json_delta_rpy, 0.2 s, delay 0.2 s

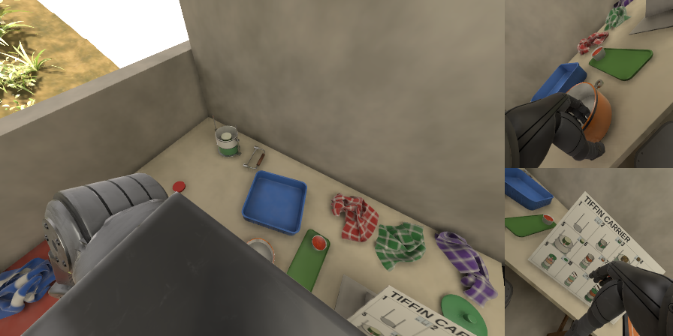R 58 -401 987, 0 0 -100, 100 0 0, 81, tips 13 -10 103, 18 89 104, 3 90 105, -11 90 102, -24 88 86. L 138 69 841, 0 1 -100, -100 9 0, 39, tips 13 -14 105, 18 -65 105, 4 -65 105, -10 -66 102, -23 -67 92. Base. Head 35 55. Camera 108 40 1546, 47 33 -82, 57 -82 0

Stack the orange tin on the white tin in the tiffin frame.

{"left": {"grip": 0.29, "thumb": {"thumb_x": 0.1, "thumb_y": -2.1, "thumb_z": 0.0}, "index": {"index_x": 0.0, "index_y": 4.2, "index_z": 0.0}, "middle": {"middle_x": 0.0, "middle_y": 4.2, "middle_z": 0.0}, "ring": {"ring_x": 0.0, "ring_y": 4.2, "ring_z": 0.1}, "little": {"little_x": -0.1, "little_y": 4.4, "little_z": 0.0}}}
